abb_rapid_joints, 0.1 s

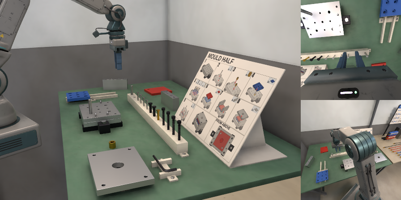R joints 5 23 -7 95 3 63 12, 560 -91 1046, 0 0 -100, 42 91 0, 26. Torso joints 509. Base. Camera -189 -1102 1263, 65 70 -29, 73 -68 -3
MoveAbsJ [5.1,22.6,-6.7,94.7,2.7,62.9,12.2], vmax, fine, tool0;
g_MoveTo 25.7;
Set_torso [508.9];
Set_base [0.0,0.0,0.0];

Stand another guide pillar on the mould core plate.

MoveAbsJ [3.0,29.1,-5.9,84.6,3.0,66.2,15.3], vmax, fine, tool0;
